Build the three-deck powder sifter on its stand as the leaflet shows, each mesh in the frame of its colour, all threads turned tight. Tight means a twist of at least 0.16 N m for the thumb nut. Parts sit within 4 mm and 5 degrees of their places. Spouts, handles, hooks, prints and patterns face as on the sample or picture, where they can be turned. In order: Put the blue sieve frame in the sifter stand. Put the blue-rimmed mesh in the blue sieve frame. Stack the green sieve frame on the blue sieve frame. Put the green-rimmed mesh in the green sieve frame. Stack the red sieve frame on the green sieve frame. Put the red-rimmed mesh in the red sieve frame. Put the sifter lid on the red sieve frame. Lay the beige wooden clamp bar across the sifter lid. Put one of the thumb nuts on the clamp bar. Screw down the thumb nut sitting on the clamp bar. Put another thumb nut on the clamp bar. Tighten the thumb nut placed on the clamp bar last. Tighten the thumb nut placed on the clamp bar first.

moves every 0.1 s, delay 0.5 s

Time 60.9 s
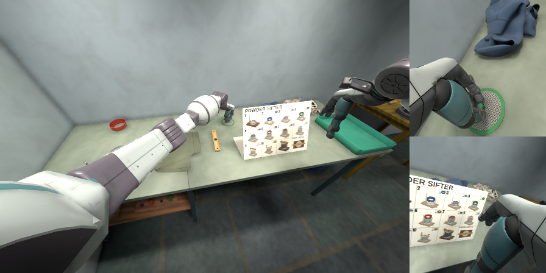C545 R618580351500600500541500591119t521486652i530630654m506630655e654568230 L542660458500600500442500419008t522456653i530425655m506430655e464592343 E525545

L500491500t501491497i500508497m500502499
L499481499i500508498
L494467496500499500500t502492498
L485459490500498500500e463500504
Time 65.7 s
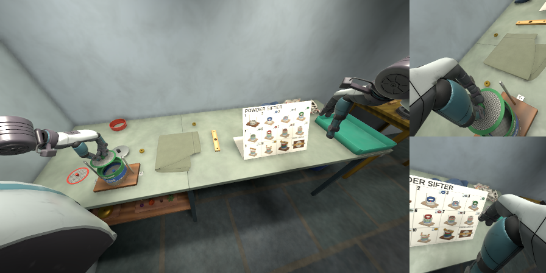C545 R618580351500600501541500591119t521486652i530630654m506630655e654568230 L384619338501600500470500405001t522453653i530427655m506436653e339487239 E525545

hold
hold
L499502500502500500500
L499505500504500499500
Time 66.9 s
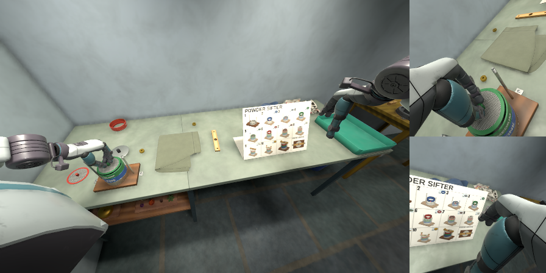C545 R618579351500600501541500591119t521486652i530630654m506630655e654568230 L384631338501600504470504405001t522453653i529427655m506436653e332505236 E525545

hold
hold
Lt501495499i500507498
Lt500498499i500502499
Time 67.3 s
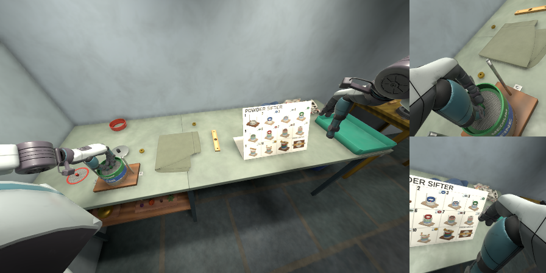C545 R618580351500600500541500591119t521486652i530630654m506630655e654568230 L384638338501600504470504405001t522453653i529427655m506436653e330512236 E525545

Lt501500500i500499500
Lt501500500m500499500
Lt500501500i500499500m500498500
L500499500i500499500
L500496500t500503500i500497500m500496500
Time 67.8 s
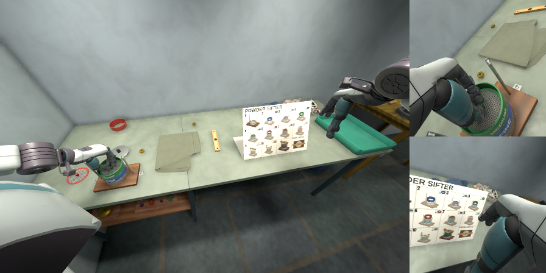C545 R618580351500600500541500591119t521486652i530630654m506630655e654568230 L384638338500600504470504405002t522454653i529427655m506436653e330513236 E525545

L500492500t500507500i500494500m500490501
L500487500t500510500i500492499m500486501
L500485499t500510500i500492499m500486501
L500488500i500496500m500491501
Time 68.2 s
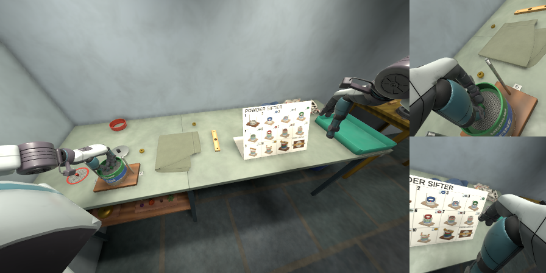C545 R618580351500600500541500591119t521486652i530630654m506630655e654568230 L384638338500600504470504405004t522455653i530425655m506435653e330513236 E525545

L500495500i500499500
hold
Li500501500
hold
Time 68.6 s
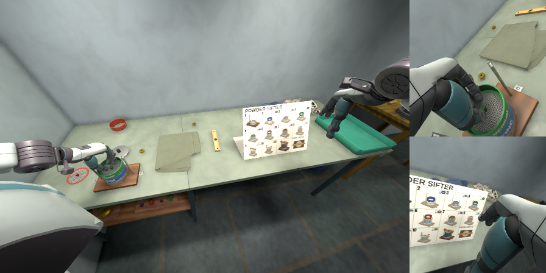C545 R618580351500600500541500591119t521486652i530630654m506630655e654568230 L384635338500600504470504405017t522461653i530420655m506426653e331509235 E525545

hold
L498495502500499499500t500502500i500498500m500498500
L495491506500497499500t500506500i500495500m500494500
L487492515500491500500t500509500i500491500m500491500
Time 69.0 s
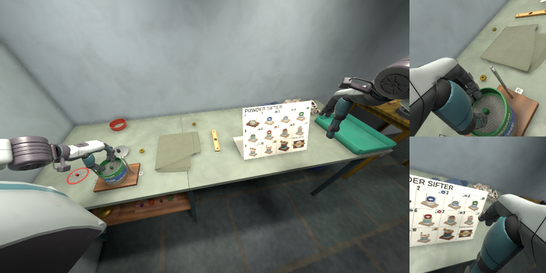C545 R618580351500600500541500591119t521486652i530630654m506630655e654568230 L384632338500600504470504405030t521467653i530416654m506417654e331506235 E525545

L481497525499485500500t500511500i500490500m500489500
L475500532499482499500t500511500i500489500m500489500
L473501534500481499500t500511500i500489500m500489500
L473501534500480500500t500511500i500489500m500489500
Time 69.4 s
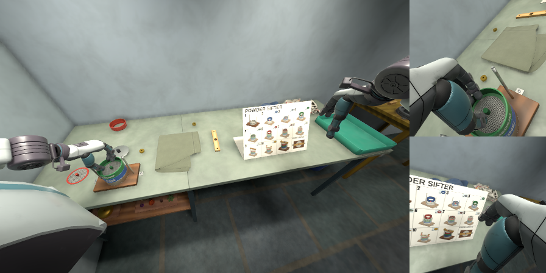C545 R618580351500600500541500591119t521486652i530630654m506630655e654568230 L384631339501600504471504404032t521468653i530416655m506416654e332506235 E525545

L473500534500479500500t500512500i500489500m500489500
L473499534500480500500t500512500i500489500m500489500
L473500535500480500500t500512500i500489500m500489500e497521519
L473500535500480501500t500512500i500489500m500489500
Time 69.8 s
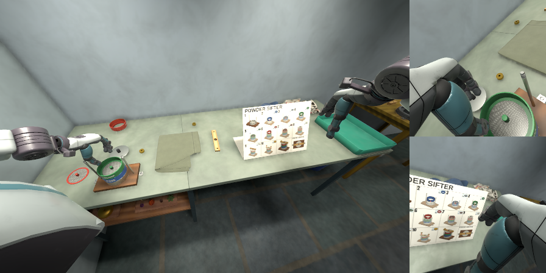C545 R618580351500600500541500591119t521486652i530630654m506630655e654568230 L375630349501600503491503400057t521480653i530403655m506403654e331509237 E525545

L473501535500480501500t500511500i500489500m500489500
L473501534500480501500t500511499i500490500m500489500
L473500535500480500500t501510499m500489500
L473500535500480500500i500494499
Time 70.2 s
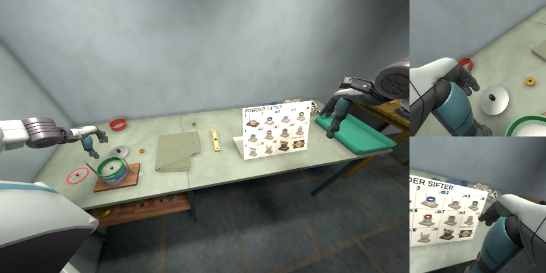C545 R618579351500600501541500591119t521486652i530630654m506630655e654568230 L364630362502600503519502402085t521495653i530389655m505389654e329517243 E525545

L473500535500480500500
L474500535500480501500e506517533
L474501535499479501500e507517533
L475501537499480501500e510518539
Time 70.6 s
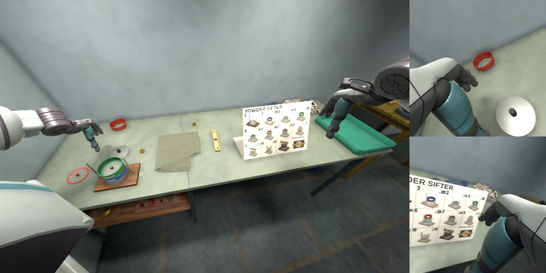C545 R618580351500600500541500591119t521486652i530630654m506630655e654568230 L354630376501600502545501411113t521509653i530375655m505375655e329524252 E525545

L477500541500480501500e513517543
L481501547500480501500
L487501553500481501500
L497500558500484501500
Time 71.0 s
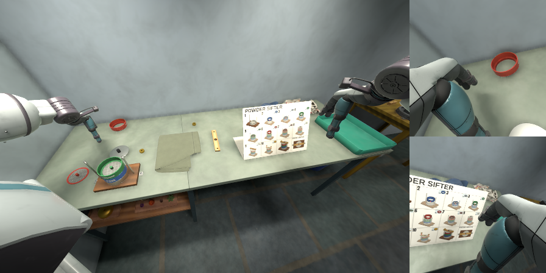C545 R618580351500600500541500591119t521486652i530630654m506630655e654568230 L342630389502600502568500427119t522514652i530372654m505370655e330529265 E525545

L506501560499487502500
L512504560499490502500e540522560
L514508556500492502500e543520558
L512521545501494502500e541519549
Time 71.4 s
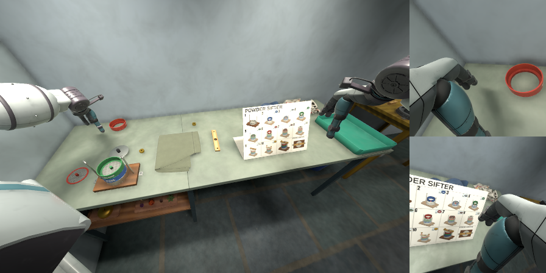C545 R618579351500600500541500591119t521486652i530630654m506630655e654568230 L333630406502600501586499449119t522514652i530372654m505370655e335536281 E525545

L509535530500496502500
L504536515500498501500
L501528506
L499515500
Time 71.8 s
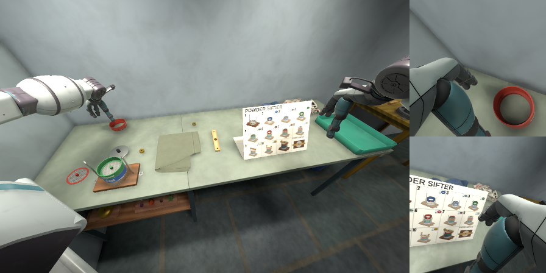C545 R618579351500600500541500591119t521486652i530630654m506630655e654568230 L335632430502600500594498465119t522514652i530372654m505370655e348546305 E525545

L500505499501500501500
hold
L500500500
hold
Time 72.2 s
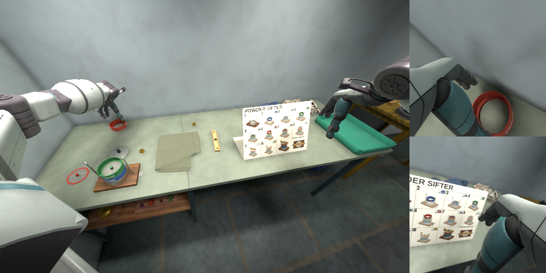C545 R618580351500600500541500591119t521486652i530630654m506630655e654568230 L338644440501600499595499470119t522514652i530372654m505370655e362554321 E525545

hold
hold
L500505502
L501512503
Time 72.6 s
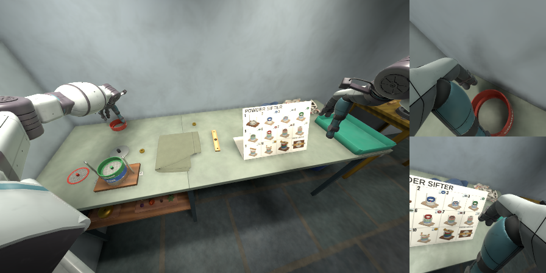C545 R618580351500600501541500591119t521486652i530630654m506630655e654568230 L338646441500600500595500470119t522514652i530372654m505370655e364556322 E525545

L501521503
L501524502
L500520501
L500513500
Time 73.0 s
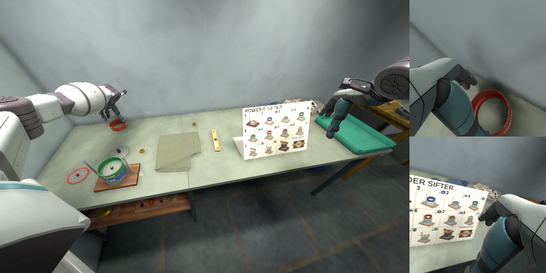C545 R618580351500600500541500591119t521486652i530630654m506630655e654568230 L338646441500600500595500470119t522514652i530372654m505370655e364556322 E525545

hold
hold
hold
hold
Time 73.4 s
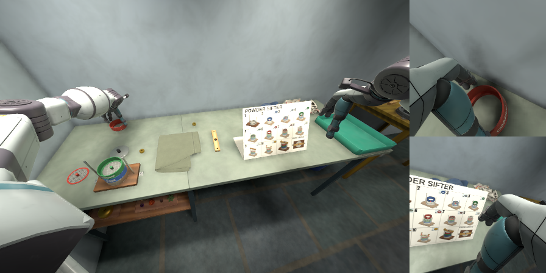C545 R618580351500600500541500591119t521486652i530630654m506630655e654568230 L339654442500600500595500470119t522514652i530372654m505370655e367559324 E525545

hold
hold
hold
L500500500t499497501i500501500
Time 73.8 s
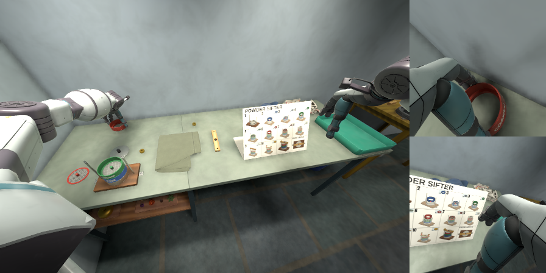C545 R618580351500600500541500591119t521486652i530630654m506630655e654568230 L339656442500600500595500470119t522514652i530372654m505370655e368561325 E525545

Lt499491502i500504501m500504500
Lt500490501i500504500m500505500
Lt500493501i500496499
Lt500501500m500505500
Lm500505500
Lm500505500
Lm500505500
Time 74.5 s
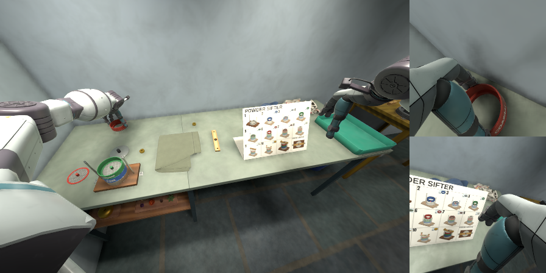C545 R618580351500600500541500591119t521486652i530630654m506630655e654568230 L338656442500600500595500470114t521509653i530377656m505372655e368561325 E525545

Lm500505500
Lm500505500
Lt500499500m501500500
Lt500493502i500503501m500501500
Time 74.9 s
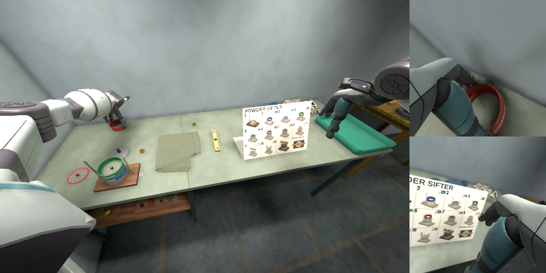C545 R618580351500600500541500591119t521486652i530630654m506630655e654568230 L339656442500600500595500470113t521509653i530373654m506378655e368561325 E525545

Lt500487503i500507502m500502500
Lt500484503i500509503m500505500
Lt500487502m500506500
L500495500m500508500
L500487500
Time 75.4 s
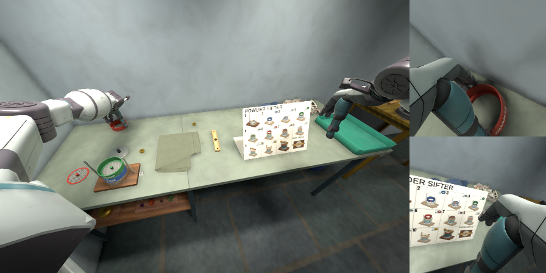C545 R618580351500600500541500591119t521486652i530630654m506630655e654568230 L339656442500600500595500470111t521509653i530372654m506383655e368561325 E525545

L498473497500501500500
L496461490500502500500m501506500e478477485
L491457478500503500500
L487462465500506499500
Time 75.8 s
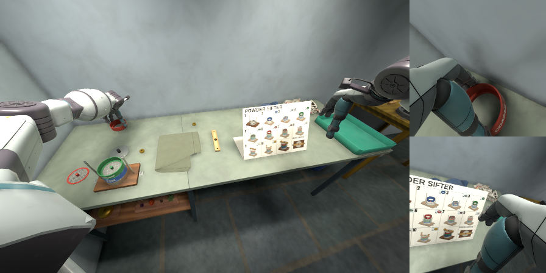C545 R618580351500600500541500591119t521486652i530630654m506630655e654568230 L338656442500600500595500470105t521505654i530377656m506381654e368561325 E525545

L482470454500508499500
L480474450500508499500
L481477449499508499500
L482478449499509499500
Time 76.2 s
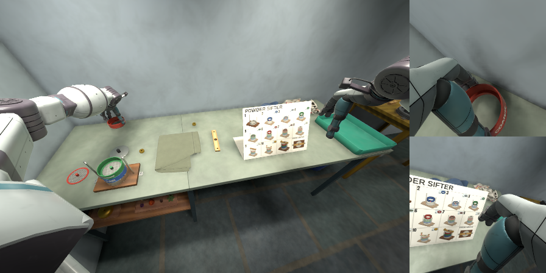C545 R618580351500600500541500591119t521486652i530630654m506630655e654568230 L338647440500600500595501469105t521506654i530378656m505382655e363556321 E525545

L482479449499509499500
L481478448499508499500e475479441
L481477448499508499500e479480441
L481478448500509499500
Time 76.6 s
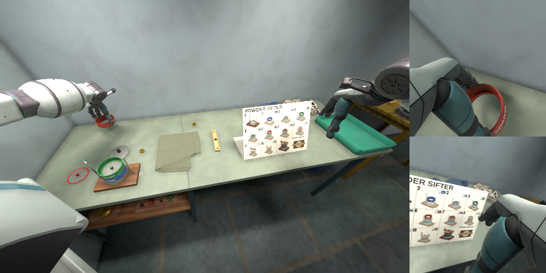C545 R618580351500600501541500591119t521486652i530630654m506630655e654568230 L332634424499600501592501460105t521506654i530378656m506382655e346545302 E525545

L483479448500510500500
L486478448499511500500
L493479448499514499500e493480438
L500480449499517499500e496482438
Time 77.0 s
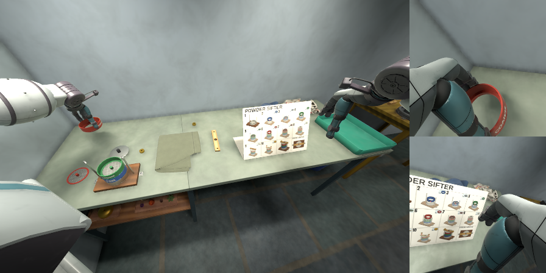C545 R618580351500600500541500591119t521486652i530630654m506630655e654568230 L325625404499600500586501449105t521506654i530378656m506382655e335536280 E525545

L509483453500519499500
L515486460500519499500
L521490467500520499500
L526492473499520499500
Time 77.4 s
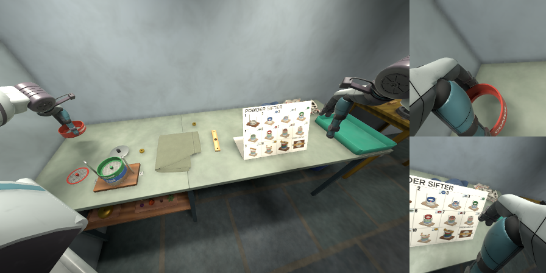C545 R618579351500600501541500591119t521486652i530630654m506630655e654568230 L319616383499600501579501438105t521506654i530378656m506382655e329526256 E525545

L529494477499520499500e505490473
L532496481500520499500
L534497483500520499500
L536498485500520499500
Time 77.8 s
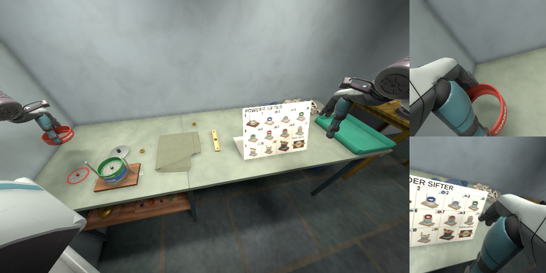C545 R618580351500600501541500591119t521486652i530630654m506630655e654568230 L322609364499600501561501421105t521506654i530378656m506382655e329520233 E525545

L537499487500519499500e503493490
L538500489500519499500e502495493
L538500489500520499500e502496495
L538500489499520499500e501495497
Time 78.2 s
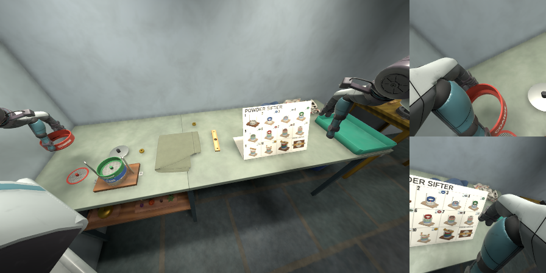C545 R618580351500600500541500591119t521486652i530630654m506630655e654568230 L333606354499600500537500407105t521506654i530378656m506382655e330515221 E525545

L538500489499520500500e501498499
L538499490500520500500e500500499
L539501489500520499500e499504500
L539501489500520499500e498507501
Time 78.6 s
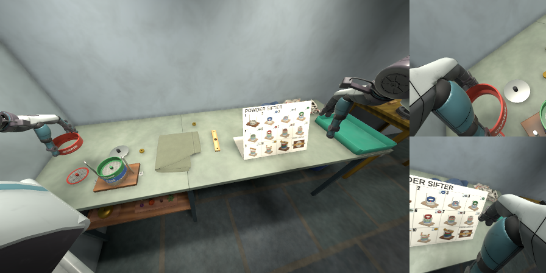C545 R618579351500600500541500591119t521486652i530630654m506630655e654568230 L347606348500600501511501401105t521506654i530378656m506382655e332512217 E525545

L538506489500520499500e497510504
L538513489499520499500e496512509
L533525491499517499500e495513514
L524538494500512499500e495513520
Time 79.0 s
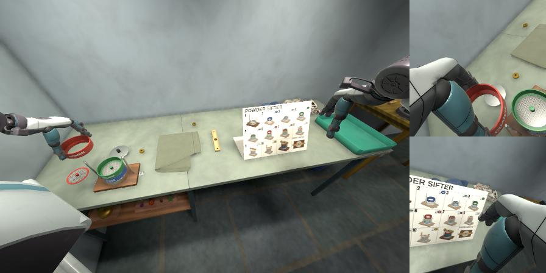C545 R618580351500600500541500591119t521486652i530630654m506630655e654568230 L363606344499600500483500401105t521506654i530378656m506382655e332510215 E525545

L514540497500507499500e495511520
L505532499e496507515
L501518500e498504510
L500507499e500501504
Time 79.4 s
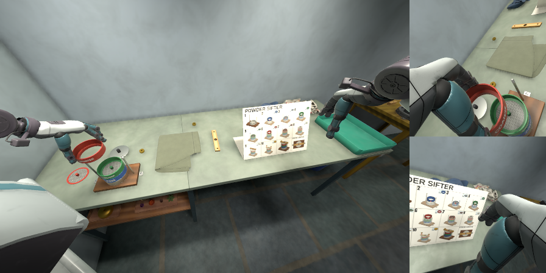C545 R618580351500600500541500591119t521486652i530630654m506630655e654568230 L378608339499600500457500410105t521506654i530378656m506382655e331513217 E525545

Le500500500
hold
hold
L500501501500502500500
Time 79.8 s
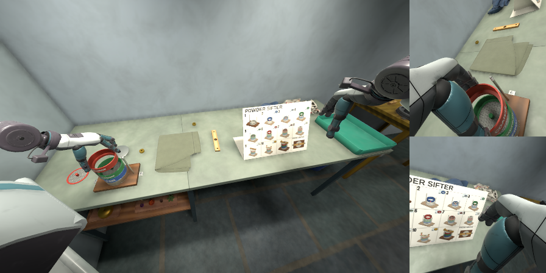C545 R618580351500600500541500591119t521486652i530630654m506630655e654568230 L385622338500600500446500416105t521506654i530378656m506382655e330518224 E525545

L500501502499504500500
L500502503499505499500
L500503503499505499500
L500506502499505499500
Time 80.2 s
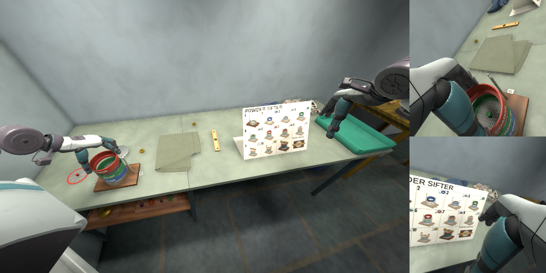C545 R618580351500600501541500591119t521486652i530630654m506630655e654568230 L385624337500600500446500416105t521506654i530378656m506382655e329518225 E525545

L500509501
L500510501500502500500
L500509501
L500507500
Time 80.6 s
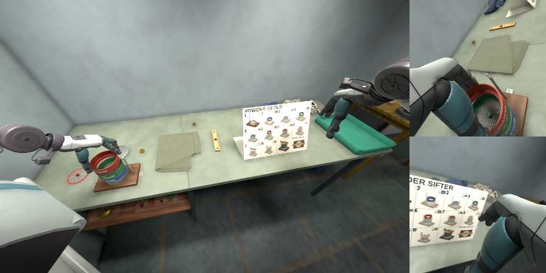C545 R618580351500600500541500591119t521486652i530630654m506630655e654568230 L385625338501600499443500418105t521506654i530378656m506382655e329520226 E525545

L500506500
L500504500
hold
hold
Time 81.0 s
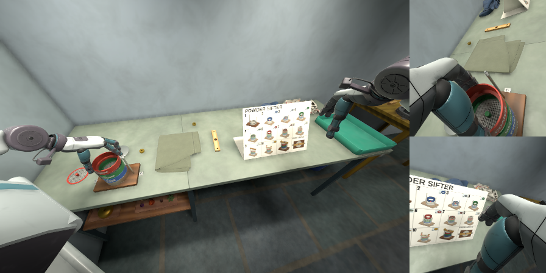C545 R618580351500600500541500591119t521486652i530630654m506630655e654568230 L385628339502600498439500421105t521506654i530378656m506382655e328522228 E525545

hold
L500499500t501490502i499503501m500505500
Lt500495501i500501500m500502500
Lt500501500i500499500m500499500
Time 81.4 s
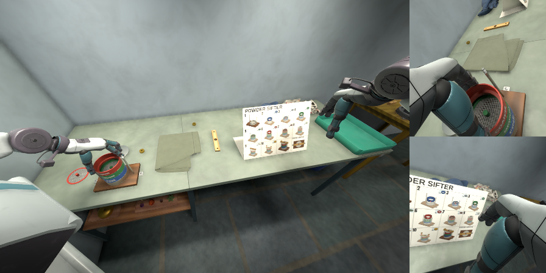C545 R618580351500600500541500591119t521486652i530630654m506630655e654568230 L385630339501600498438500421105t521506654i530378656m506382655e328523229 E525545

hold
Lt500501500i500499500
L500498500m500499500
L500494500t500501500m500498500
L500489499t500504499i500499500m500493500
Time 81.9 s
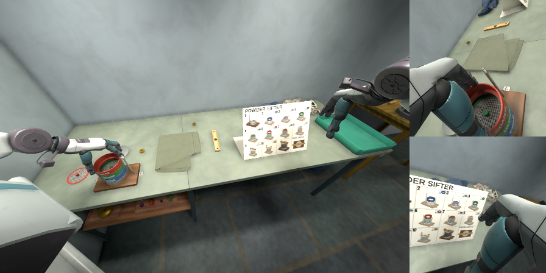C545 R618580351500600500541500591119t521486652i530630654m506630655e654568230 L385630339501600498438500421106t522506654i530377656m506381655e328523229 E525545

L500483499t500505499i500497499m500491500
L500480499i500495499m500492500
L500485500t500503499
Li500497499m500498500
